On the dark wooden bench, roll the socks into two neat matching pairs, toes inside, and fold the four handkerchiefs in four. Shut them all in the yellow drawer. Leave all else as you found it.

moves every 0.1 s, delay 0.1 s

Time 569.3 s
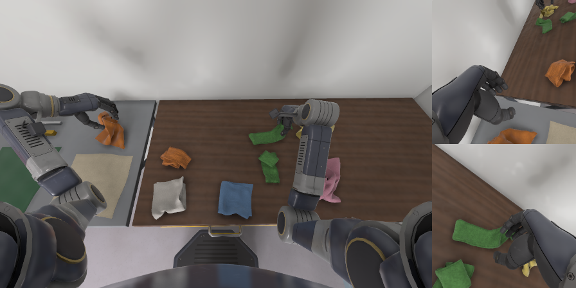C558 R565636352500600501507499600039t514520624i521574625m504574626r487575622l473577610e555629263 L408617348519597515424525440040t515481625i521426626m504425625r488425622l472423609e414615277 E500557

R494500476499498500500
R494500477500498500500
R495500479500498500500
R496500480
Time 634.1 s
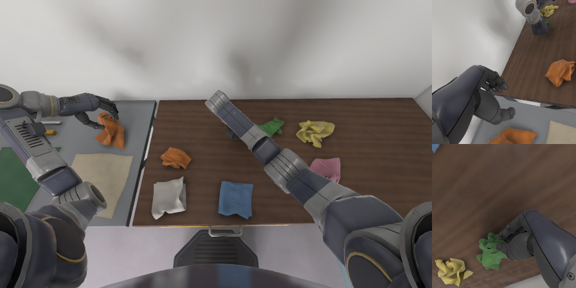C558 R539652360592536516464593494000t515539624i522552626m504549626r487547622l472549609e547608297 L408617348519597515424525440040t515481625i521426626m504425625r488425622l472423609e415615277 E500557

R497500498501500493500
R498499499502500493500
R498500499502500494500
R498501498501499494500
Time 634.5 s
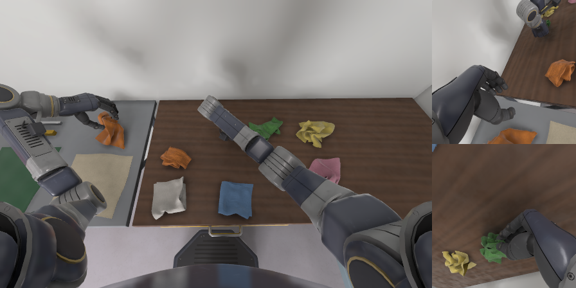C558 R538652360595526517475597496000t515539624i522552626m504549626r487547622l472549609e544607298 L408617348519597515424525440040t515481625i521426626m504425625r488425622l472423609e415615277 E500557

R499500498501500494500
R498500498501500495500
R498500499501500496500
R499500499501500496500
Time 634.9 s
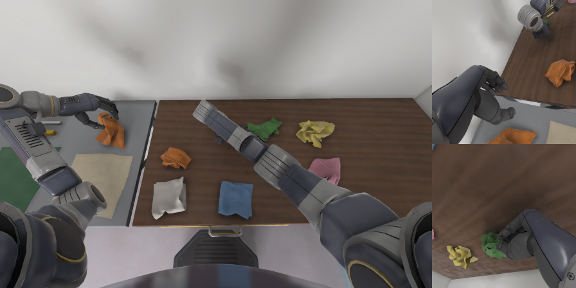C558 R537652360597518517483598497000t515539624i522552626m504549626r487547622l472549609e540605299 L408617348519597515424525440040t515481625i521426626m504425625r488425622l472423609e415615277 E500557

R500500499501500495500
R500500498501500496500
R500499498501500498500
hold
